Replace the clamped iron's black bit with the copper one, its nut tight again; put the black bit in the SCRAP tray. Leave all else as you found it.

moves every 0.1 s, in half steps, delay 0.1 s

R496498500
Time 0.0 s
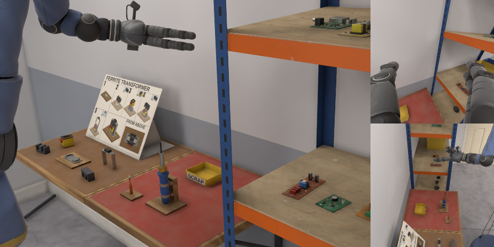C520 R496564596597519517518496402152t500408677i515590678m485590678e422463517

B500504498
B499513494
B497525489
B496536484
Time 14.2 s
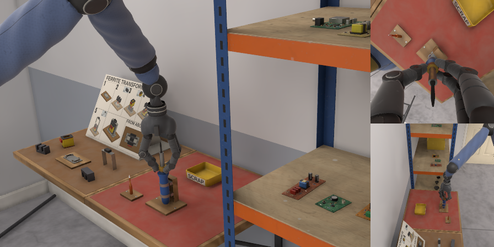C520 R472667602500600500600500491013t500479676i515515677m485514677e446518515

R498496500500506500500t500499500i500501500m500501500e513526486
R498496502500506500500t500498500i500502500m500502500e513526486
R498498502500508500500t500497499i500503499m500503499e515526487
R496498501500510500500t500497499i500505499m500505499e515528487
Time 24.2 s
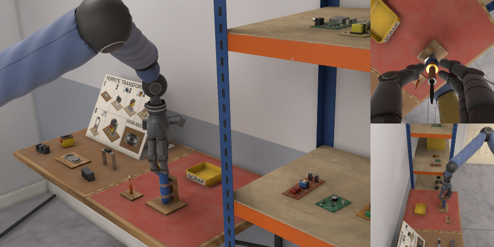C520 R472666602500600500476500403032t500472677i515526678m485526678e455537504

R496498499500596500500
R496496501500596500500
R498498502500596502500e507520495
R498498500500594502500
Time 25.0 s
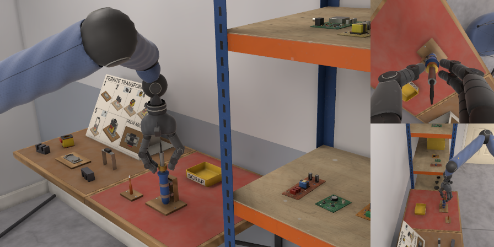C520 R472666602500600500401500515032t500472677i515526678m485526678e457544501

R498496500500590500500
R496496501500592500500e505516495
R496498501500592500500
R498498502502592500500e505518497
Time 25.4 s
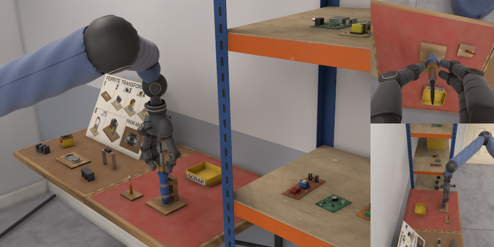C520 R472666602500600500434500575032t500472677i515526678m485526678e458547500

R498498502502592502500
R496498499500590502500e505516495
R498498500500590500500
R498496502500592500500e503514495
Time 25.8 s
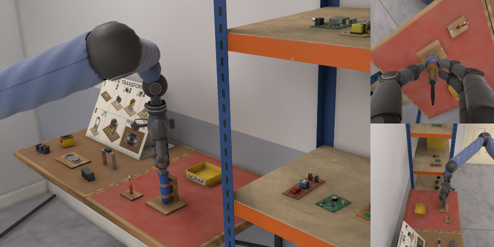C520 R472666602500600500491500600032t500472677i515526678m485526678e459550500

R498496502500592500500
R498496502500592500500e503512495
R498498502500592500500
R496498501500592500500
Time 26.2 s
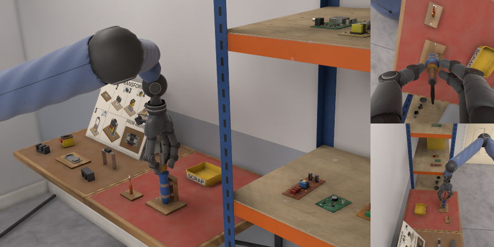C520 R472666602500600500564500576032t500472677i515526678m485526678e460552499

R496498501500570500500e503514495
R498496500500532500500
hold
hold
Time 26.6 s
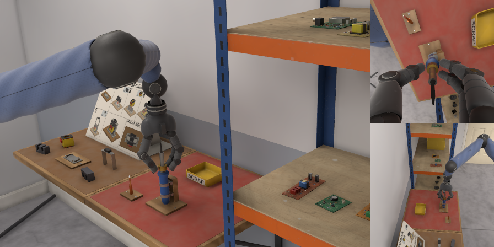C520 R472666602500600500593500536032t500472677i515526678m485526678e460554499

hold
R498498502500498500500t500505500i500495500m500495500e498494498
R498498502500496500500e496484501
R498498502500494500500t500505500i500495500m500495500e496484501
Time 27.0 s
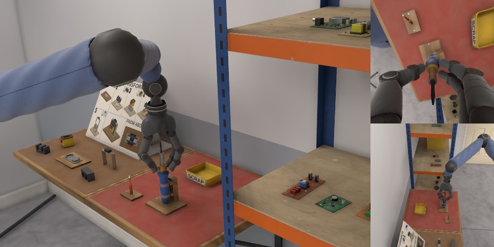C520 R472666602500600500593500537028t500474677i515524678m485524678e460554499

Rt500505500i500495500m500495500e496486501
R498496500500496498500t500503499i500498499m500498499
R498496500500492498500t500512495i500492497m500492497
R498498502500488500500t500521490i500486494m500485494
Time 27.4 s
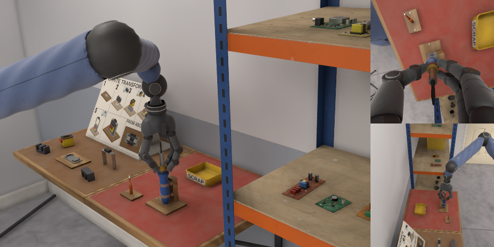C520 R472666602500600500591500541019t500477677i515519677m485519678e459550500

R500498502500478500500t500524489i500484493m500484493
R500496502500448500500t500525488i500484493m500483493e498494500
R500494502500420500500t500526487i500484493
R500494502500406498500t500528487i500483493m500483493e497492503
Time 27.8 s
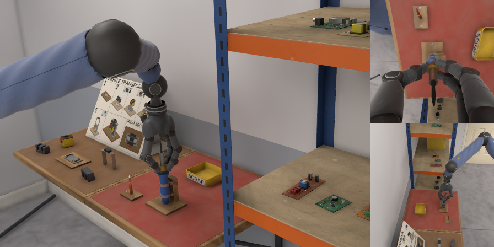C520 R472667602500600500575500566014t500479675i515516676m485516676e459549500

R500494502500404498500i500482493m500482493
R497494503500404500500e497488505
R497494503498402500500
R497494503498404498500t500526488i500483493m500483493
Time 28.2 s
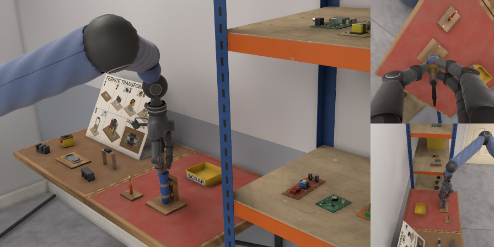C520 R472667602500600500512500599013t500480675i515516676m485516676e458546500

R497494503500408498500t500525488m500484493
R497494503500410500500t500525489i500484494m500484494
R495494503498408500500t500524489m500485494
R495494503498404498500e497490505
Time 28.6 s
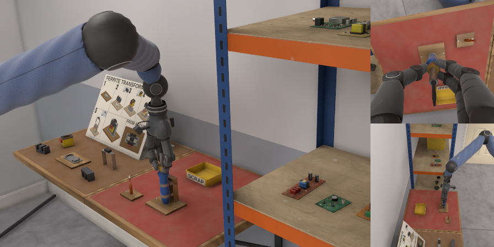C520 R472666602500600500445500584014t500480675i515516676m485516676e458545501

R495496503500404498500t500523489i500485494
R495494503500404500500e496486501
R496494501500402500500
R493496503498402498500e496486507
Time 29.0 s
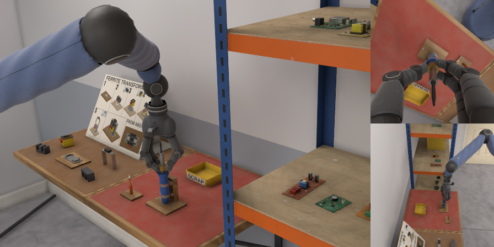C520 R472666602500600500403500526014t500480675i515516676m485516676e457542502

R494496501498404498500
R494494501500404500500t500522490m500486494e495484505
R494496501500404500500
R494496499500402498500
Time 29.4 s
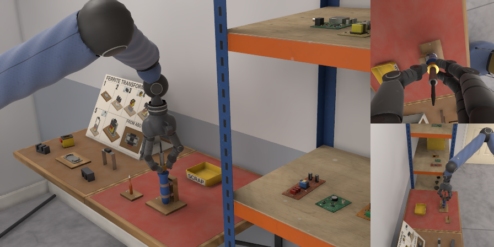C520 R472666602499600500411500454014t500480675i515516676m485516676e455538504

R494494499500402498500e493484505
R496496499498404498500
R496496499498404498500
R496494499500404500500e493484505
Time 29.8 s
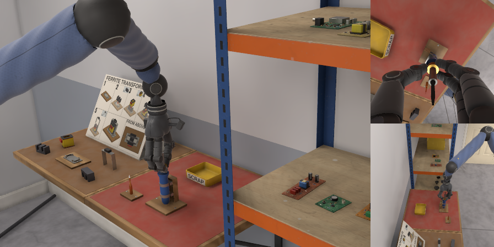C520 R472666603500600500465500406014t500480675i515516676m485516676e454534506

R497496497500404500500
R497496497500404498500
R498494498500402500500i500486495m500487495e492482509
R498494498498404500500
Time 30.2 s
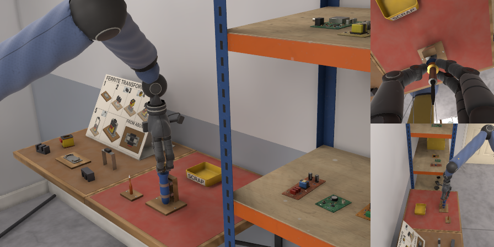C520 R472666603500600500537500407014t500480675i515516676m485516676e452530507

R498496498498404498500t500523490
R500496498500404498500t500522490e492484509
R500496498500404500500
R500496500500410500500
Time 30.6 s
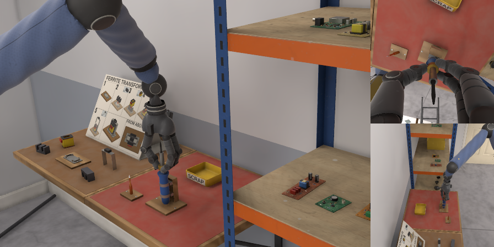C520 R472666602500600500590500456014t500479676i515516676m485516676e450525510

R500496500500444500500
R500494500500480500500t500521491i500487495m500488495
hold
R500496500
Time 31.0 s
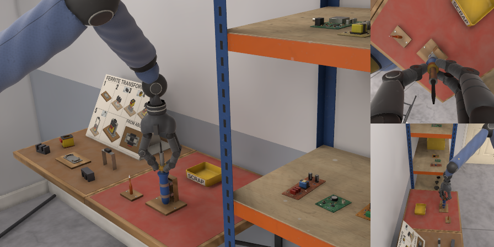C520 R472666602500600500599500489014t500479676i515516677m485516676e449523511

Rt500516494i500490497m500491497
R500496500500504500500t500505498i500497499m500497499
R500496500500508500500t500499500i500501500m500501500e508516491
R500496500500512500500t500498500i500502500m500502500e513526486
R498496502500520500500t500498500i500503500m500503500e516536483
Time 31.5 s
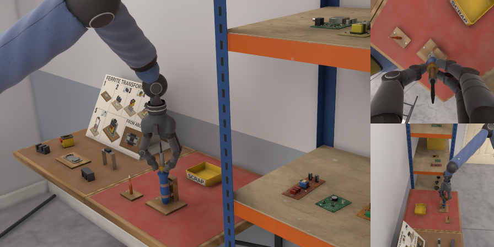C520 R472666602500600500599500485017t500477676i515517677m485517677e449524510

R498496502500550500500t500497500i500504500m500504500e519544479
R498498500500582500500t500496500i500507501m500507501
R498498502500594500500t500495500m500506501
R496498501500596500500t500498500i500505501m500505501e509522494
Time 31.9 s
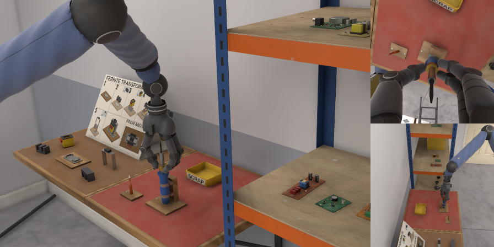C520 R472666602500600500587500451025t500474676i515521677m485521677e453532506

R496498501500596500500
R498496502500596500500t500501500
R498496502500596500500m500501500e508520493
R498498500500594500500
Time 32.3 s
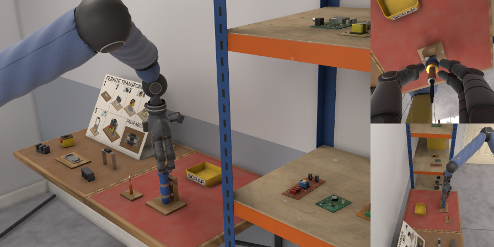C520 R472666602500600500522500402031t500472676i515526678m485525678e454536504

R496498501500594500500e508520493
R496498501500596502500
R498496502502596502500e508520493
R498498500500596500500
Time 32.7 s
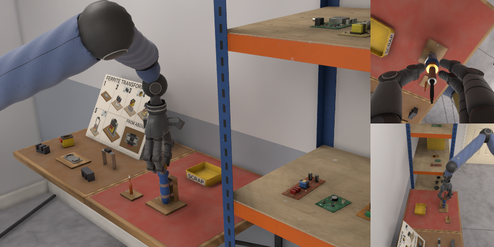C520 R472666602500600500459500409031t500472676i515526678m485526678e456540503

R496498499500596500500
R498496502500596500500e506520493
R498496502500596500500
R498496502500594500500e505516495
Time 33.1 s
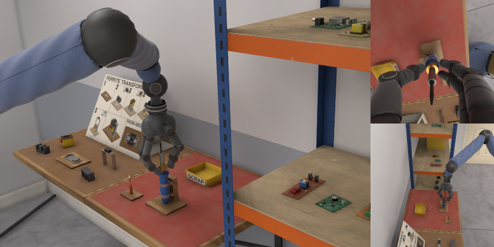C520 R472666602500600500405500469031t500472676i515526678m485526678e457543501

R498498500500592500500
R498498502500592500500e505514495
R496498501500592500500
R496498501500592502500
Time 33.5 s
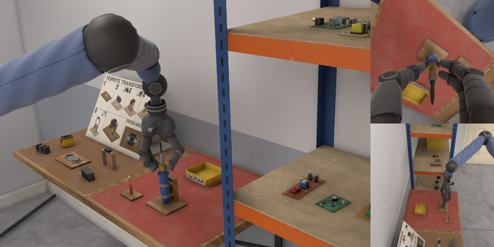C520 R472666602500600500408500540031t500472676i515526678m485526678e458546501

R498498502502590502500e506520493
R498496500500590500500
R496496499500592500500e504516499
R498498502500592500500
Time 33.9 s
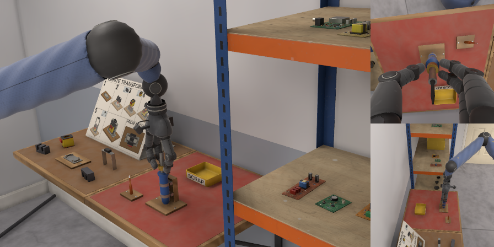C520 R472666602500600500456500590031t500472676i515526678m485526678e459550500

R498498502500592500500e505518495
R498498502500592500500e503512495
R498496502502590500500
R498496502502590500500e504516493
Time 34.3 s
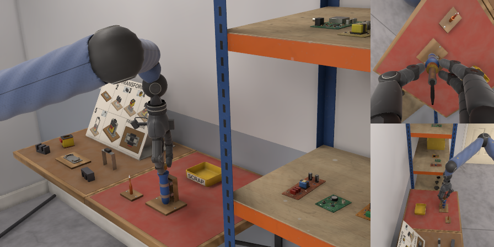C520 R472666602500600500525500597031t500472676i515526678m485526678e460552499

R498498500500592500500
R498496502500592500500e504514501
R496498501500592502500
R496496501500570500500
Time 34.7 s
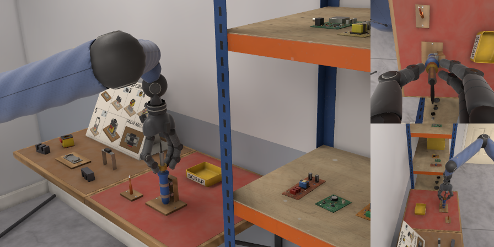C520 R472666602500600500582500557031t500472676i515526678m485526678e460555499

R498498502500532500500
hold
hold
hold
R496496499t500504500i500495500m500496500e496488499
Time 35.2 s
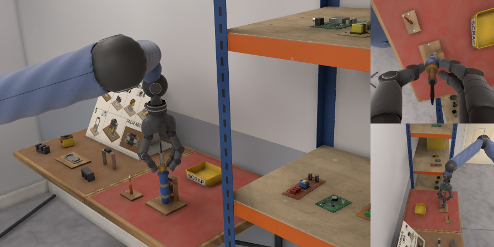C520 R472666602500600500593500537031t500472676i515526678m485526678e461557499

R496496499500496500500e494480501
R498494502500494498500t500504500i500495500m500496500e494480501
R498496500500496498500t500504500i500495500m500496500e495486503
R498496500500494500500t500504500m500496500e498494500
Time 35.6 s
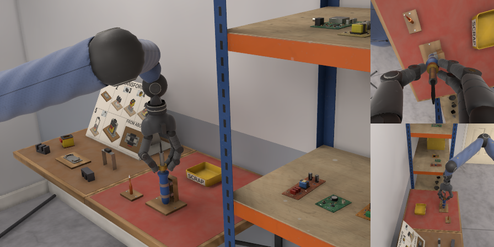C520 R472666602500600500592500539024t500476676i515521678m485522678e460552499

R498496500500492500500t500502499i500498499m500499499e499498496
R498496502500488500500t500511496i500493497m500493498
R498496502500478500500t500520491i500485494m500486495
R498496502500450500500t500525488i500482492m500483493
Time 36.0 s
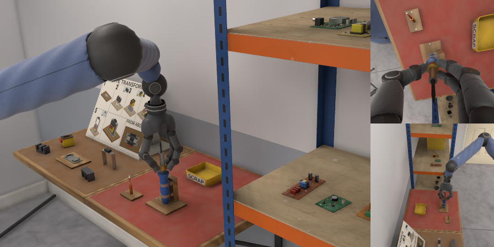C520 R472666602500600500589500545018t500478676i515518677m485519677e459551499

R498496500500420498500i500483493e496492499
R500496502500406498500t500524489i500482493m500484494
R498496502500404500500t500525489m500484494e497490503
R498496502498404500500
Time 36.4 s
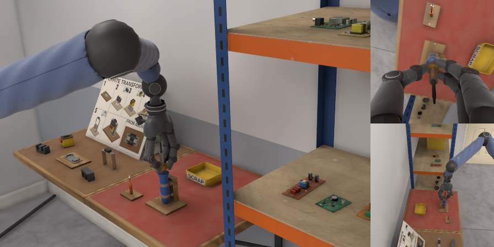C520 R472666602500600500554500584014t500480675i515516677m485516676e459549500

R498496502498404498500e497488505
R497496503500404498500t500523490m500484494
R497496503500404500500e497490503
R498496502498404500500t500522491i500485494m500486495
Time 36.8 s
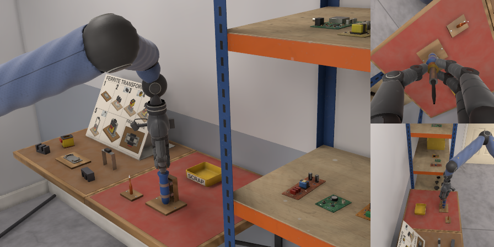C520 R472666602500600500484500599014t500480675i515516677m485516676e458546500

R496496501498408498500t500521491m500487495
R496496501500412500500t500520492i500486495
R496496501500410500500t500519492m500488495
R496496501500406498500i500487495
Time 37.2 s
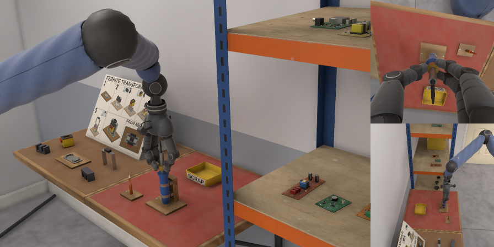C520 R472666602500600500423500564014t500480676i515516677m485516677e457544501

R496496501500430498500
R496498501500470500500t500518492
Rm500489496
Rt500518493
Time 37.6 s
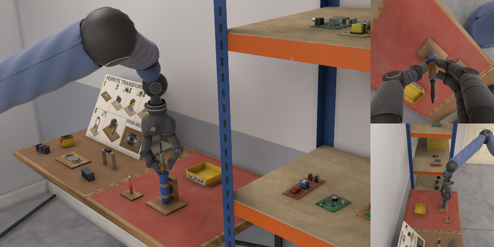C520 R472666602500600500402500520014t500479676i515516677m485516677e457543501

Rt500517493i500488496
R494496499500500500500t500508497i500494498m500495498
R496496499500496500500t500500499i500501500m500500499
R496498501498492500500t500499500i500502500m500502500
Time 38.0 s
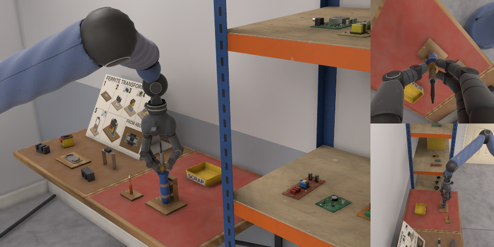C520 R472665602500600500402500518015t500479676i515516677m485517677e457543501

R496498501498492500500t500498500i500503500m500503500
R496498501500494500500t500497500i500504500m500504500
R496496499500494500500
R498488500502500498500
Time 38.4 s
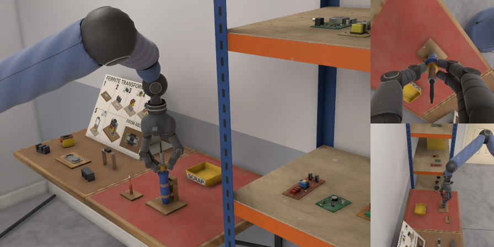C520 R472666602500600500401500512023t500475676i515520677m485520677e457543502

R500478500504510499500i500503500m500502500e493496484
R498476500508524500500i500503500m500503501e492502470
R498482500512540501500t500499500i500503500m500503501e494518452
R498488498516550499500e492530441
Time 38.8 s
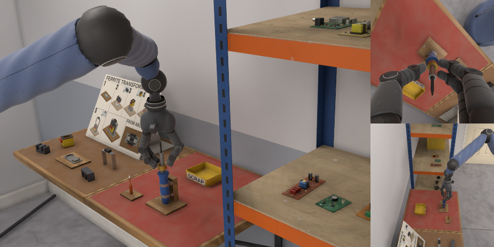C520 R472662602501600504403499525026t500474676i515523677m485523677e455542498

R501488496518554500500i500502501m500502501e489532436
R498486498518554500500e489532438
R500486500518554500500e489530445
R498488500518554500500e487528446
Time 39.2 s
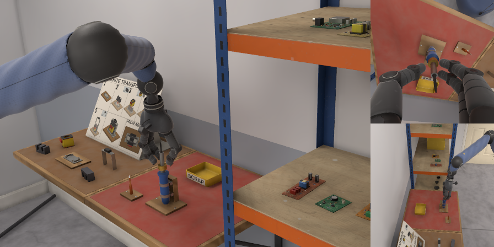C520 R473660602505598517421494562029t500473676i515526678m485525678e453547486

R498486498518554500500e486528450
R498486498518554500500e487526454
R498488500518554500500e490522461
R496490499516546499500e490518469
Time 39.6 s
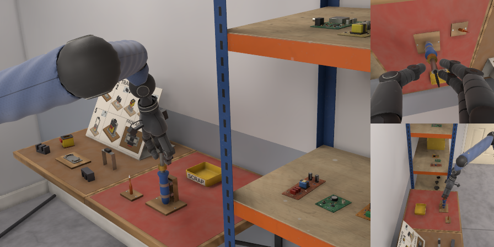C520 R473658601515595526453483587030t500473676i515526678m485525678e451552476

R498490500512536501500
R498492502508522500500
hold
R498498502500502500500
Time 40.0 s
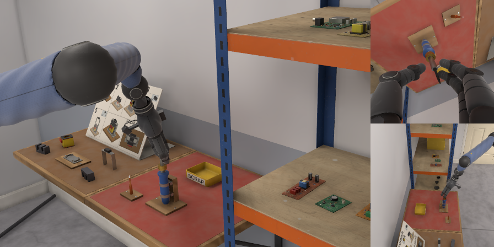C520 R473656601521593530475476594030t500473676i515526678m485525678e449554472

hold
Ri500499500m500499500
Rt500504501i500495500m500495500
R498496502500502500500
Rt500504500i500495500m500495500
